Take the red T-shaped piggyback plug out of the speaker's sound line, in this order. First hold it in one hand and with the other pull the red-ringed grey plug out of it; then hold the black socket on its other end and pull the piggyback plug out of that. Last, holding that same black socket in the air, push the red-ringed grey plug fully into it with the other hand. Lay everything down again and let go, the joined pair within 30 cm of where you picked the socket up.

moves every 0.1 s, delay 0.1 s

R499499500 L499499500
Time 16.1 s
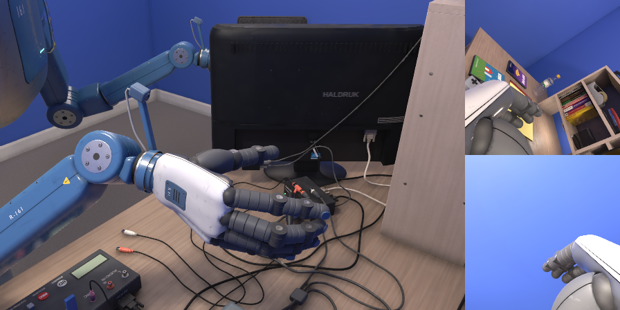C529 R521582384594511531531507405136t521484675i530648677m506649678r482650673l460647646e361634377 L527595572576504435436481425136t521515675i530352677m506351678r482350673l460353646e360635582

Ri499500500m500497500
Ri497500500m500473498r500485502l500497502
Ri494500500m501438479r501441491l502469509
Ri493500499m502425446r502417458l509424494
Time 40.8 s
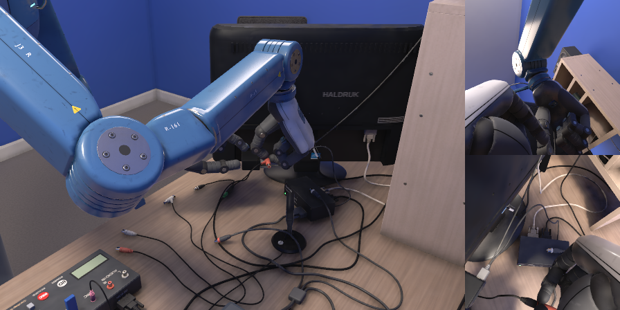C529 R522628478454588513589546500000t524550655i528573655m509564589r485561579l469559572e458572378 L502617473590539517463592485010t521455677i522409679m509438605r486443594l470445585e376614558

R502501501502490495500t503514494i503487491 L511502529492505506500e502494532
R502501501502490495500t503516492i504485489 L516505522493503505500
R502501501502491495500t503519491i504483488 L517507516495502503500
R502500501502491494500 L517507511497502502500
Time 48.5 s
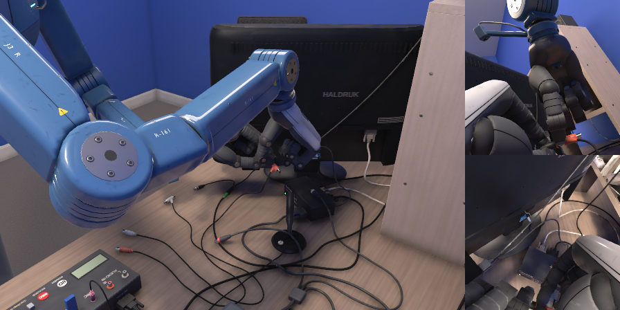C529 R526630475466594505590531530000t523549657i528570655m509564589r486562579l468560572e456570370 L522627483586551504451585480000t524439675i524428676m509436590r486440580l469441572e387611565

R506500491 Li505527487
R503500496
Li505530485
hold
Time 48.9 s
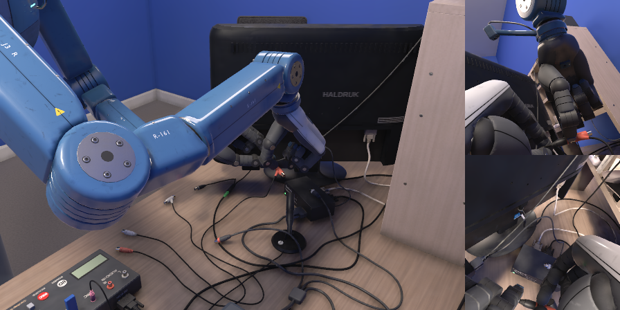C529 R528630472466594505590531530000t523550656i528571655m509564589r486562579l468560572e455570369 L521627483586551504451585480000t518438674i524426677m509436589r485439579l469441572e386611566

Li505531485
hold
hold
Lt507473488
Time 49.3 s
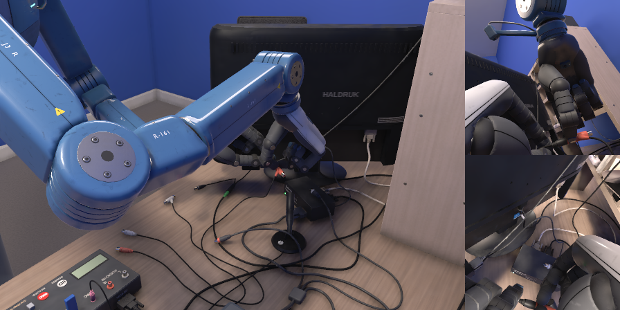C529 R528630472466594505590531530000t524550656i528571655m509564589r486562579l468560572e455570369 L521627483586551504451585480000t518438674i525426678m509436589r485439579l469441572e386611566

Rt507525485i502487493
hold
hold
hold
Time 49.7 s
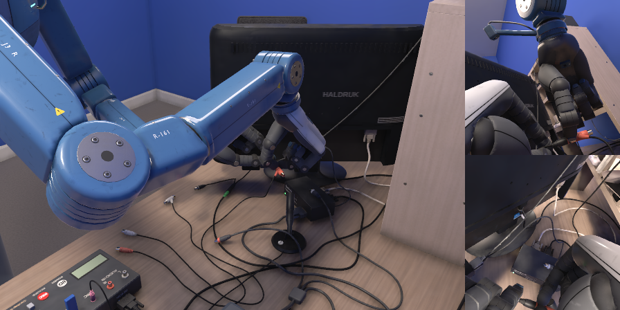C529 R528630472466594505590531530000t523550656i527571655m509564589r486562579l468560572e455570369 L521627483586551504451585480000t518438674i525426678m509436589r485439579l469441572e386611566

Ri503488493
hold
hold
hold
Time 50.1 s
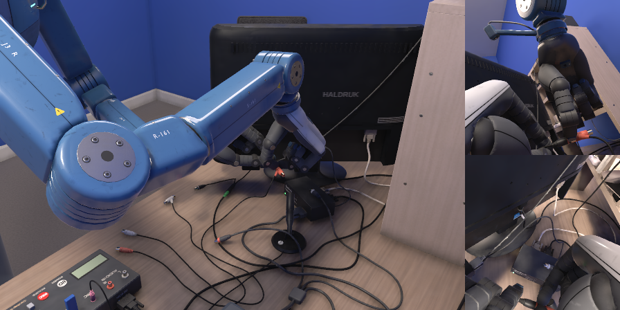C529 R528630472466594505590531530000t523550656i527571655m509564589r486562579l468560572e455570369 L521627483586551504451585480000t518438674i525426678m509436589r485439579l469441572e386611566

hold
Rt508526484
hold
Ri502489494
hold
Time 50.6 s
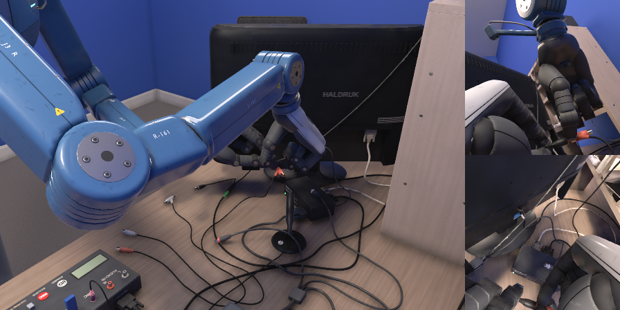C529 R528630472466594505590531530000t524550656i527571655m509564589r486562579l468560572e455570369 L521627483586551504451585480000t518438674i525426678m509436589r485439579l469441572e386611566

hold
Ri501487493
hold
hold
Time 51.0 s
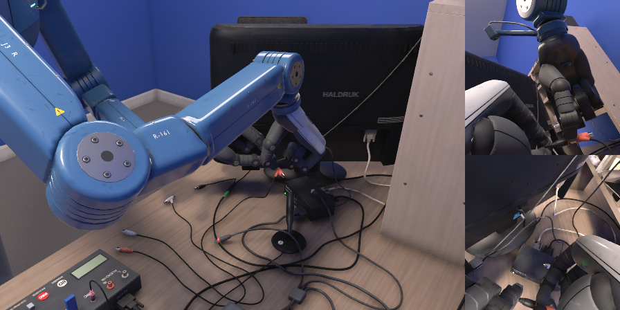C529 R528630472466594505590531530000t524550657i527571655m509564589r486562579l468560572e455570369 L521627483586551504451585480000t518438674i525426678m509436589r485439579l469441572e386611566

Rt508526483i502488494
R500499500
hold
hold
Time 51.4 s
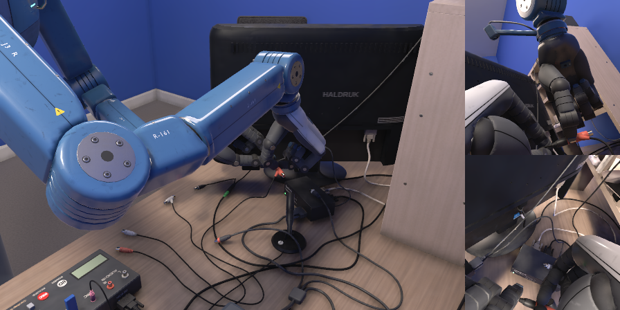C529 R528630472466594505590531530000t524550657i528571655m509564589r486562579l468560572e455570369 L521627483586551504451585480000t518438674i525426678m509436589r485439579l469441572e386611566

hold
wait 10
Rt508526482i501489495
hold
Ri500488493
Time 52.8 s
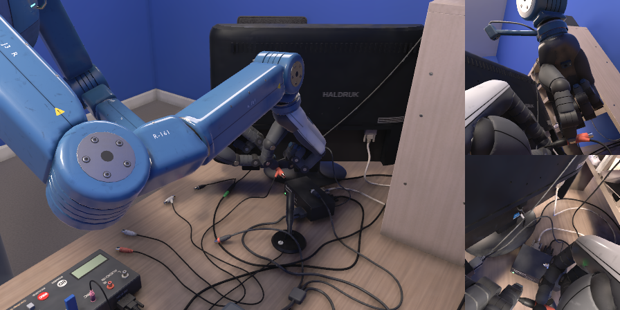C529 R528630472466594505590531530000t527550657i533571656m509564589r486562579l468560572e455570369 L521627483586551504451585480000t518438674i525426678m509436589r485439579l469441572e386611566

Ri498486491
Ri498487492 Li505532484
Ri501490495
hold
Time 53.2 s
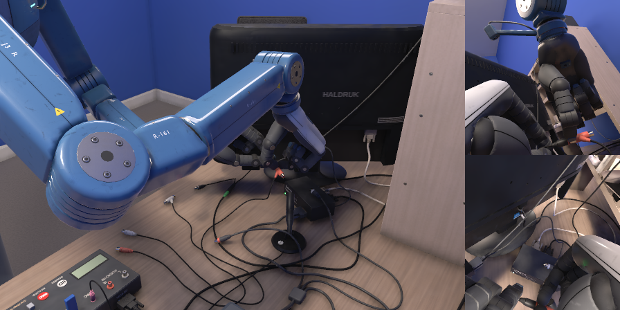C529 R528630472466594505590531530000t524550656i527571655m509564589r486562579l468560572e455570369 L521627483586551504451585480000t518438674i524426678m509436589r485439579l469441572e386611566

hold
hold
Ri501491497 Lt507477490i505528486m500500501r500500501
Lt505492497i501512494m500500503r500502506l500500503
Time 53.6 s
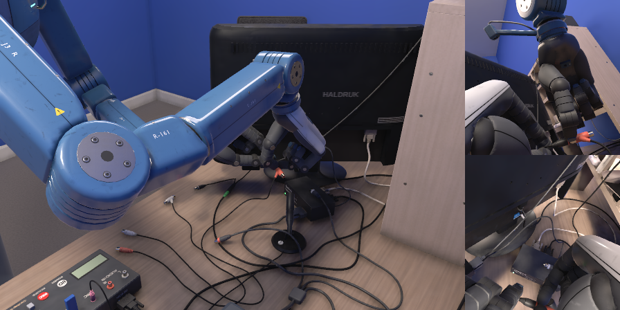C529 R528630472466594505590531530000t524550656i527571655m509564589r486562579l468560572e455570369 L521627483586551504451585480000t517438674i524426678m509436589r485439579l469441572e386611566

Lt504510501i499494499m500501509r501503512l502504507
Lt504516503i498487501m500502509r500501508l501504510
Lt504517503i498486501m500501506r500500503l501502507
Lt501509501i499489501m500500503r500500503l500500505
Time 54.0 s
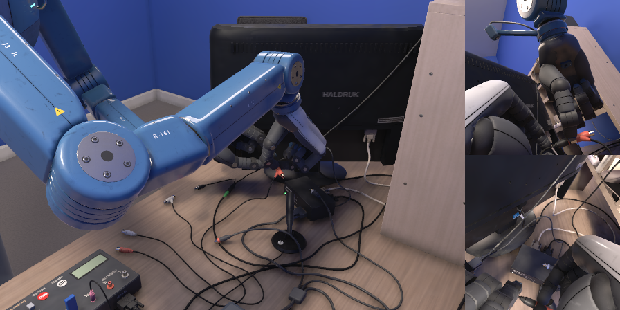C529 R528630472466594505590531529000t525550656i527572656m509564589r486562579l468560572e455570369 L521627483586551504451585480005t521453676i522414678m509438599r486442589l469445582e386611566

Rt506522485i501493497m500501499r500500499 Lt500502500i500497500m500500503r500501504
Rt505517489i501495498m500501498r500500498l500500499 Li500501500m500500503r500500503
Rt503513491i500497499 Lm499500503r500501502
Rt503513492r500500499l501500500 Lm499500503
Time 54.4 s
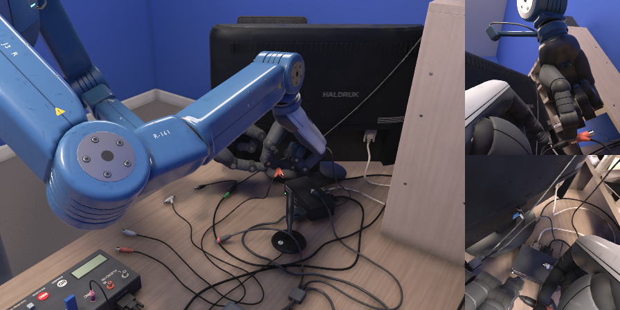C529 R528630472466594505590531529000t525551656i527572655m510565588r486562578l468560571e455570369 L521627483586551504451585480009t522455676i522412678m509438603r486442593l469444585e386611566

Rm500500501r500500501
Lm500500502
hold
R498498502
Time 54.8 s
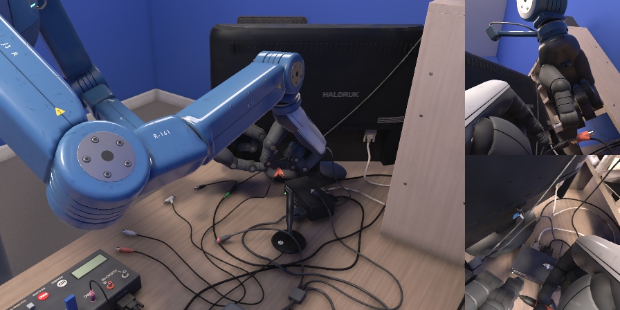C529 R528630472466594505590531529000t525551656i527573656m510565588r486562579l469560572e455570369 L521627483586551504451585480009t522455676i522412678m509438605r486443594l469444585e386611566

R497498504 L498498501
R496499507
R495499508
R495499509
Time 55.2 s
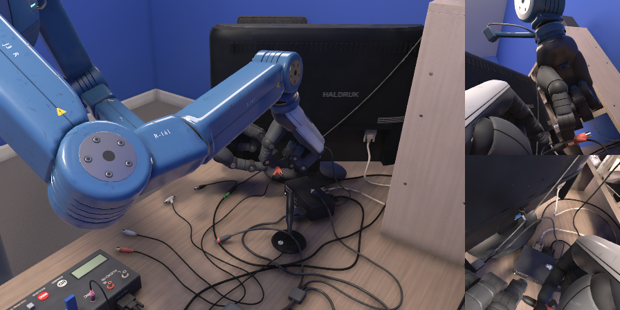C529 R527630474466594505590531529000t525551656i527573656m510565588r486562579l469560572e456571370 L520627483586551504451585480009t522455676i522412678m509438605r486443594l469444585e386611566

R495499509
R495499509
R496498507e504499505 L498498500
R497498505e503498503 Lm499500500
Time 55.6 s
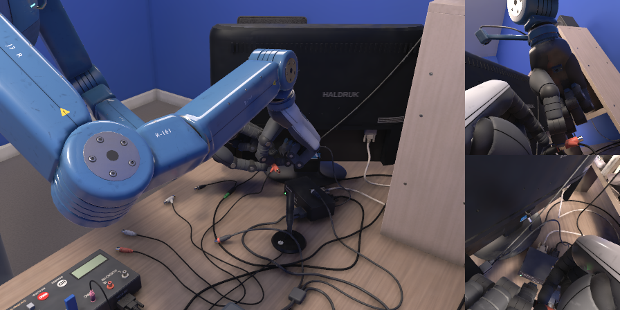C529 R525630477466594505590531529000t525551656i527573656m510565588r486562579l469560572e456571372 L520626483586551504451585480009t522455676i522412678m509438605r486443594l469444585e386611566

hold
hold
Li501500500
R499499501
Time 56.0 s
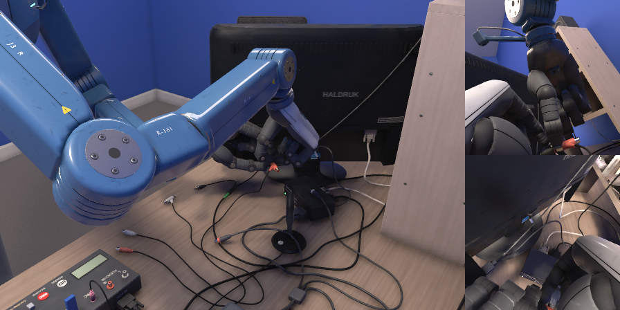C529 R525630478466594505590531529000t525551656i527573656m510565588r486562579l469560572e456571372 L520626483586551504451585480009t522455676i523412678m508438605r486443594l469444585e386611566

hold
L499499501
Lm499500500
hold
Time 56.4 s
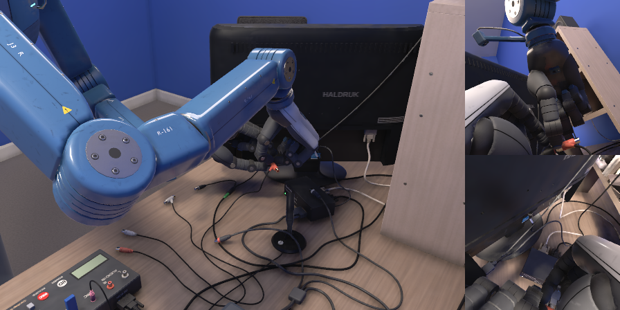C529 R525630478466594505590531529000t525551656i527573656m510565588r486562579l469560572e456571372 L520626483586551504451585480008t522455676i523413678m508438606r486443594l469444585e386611566

hold
Lt500497500i501502500
Lt500496500i501503500
Lt500496500
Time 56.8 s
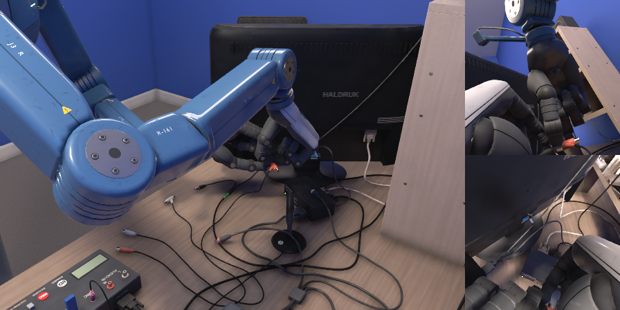C529 R525630478466594505590531529000t525551656i527573656m510565588r486562579l469560572e456571372 L520626483586551504451585480005t522453676i524414678m507438606r486443594l469444585e386611566

Lt500496500i500503500
Lt500496500i500503500
Lt499496500i500503500
Lt499496500i500503500
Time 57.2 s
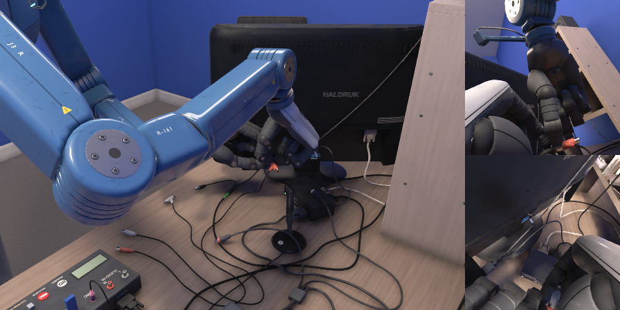C529 R525630478466594505590531529000t525551656i527573656m510565588r486562579l469560572e456571372 L520626483586551504451585480000t522448677i525418678m507438606r486443594l469444585e386611566

Lt500499500i500503500
Lt500501500i500504500
Lt501488496i501510496m501500498r500500498l501500498
Lt503475491i503521491m501500495r500500496l501500496
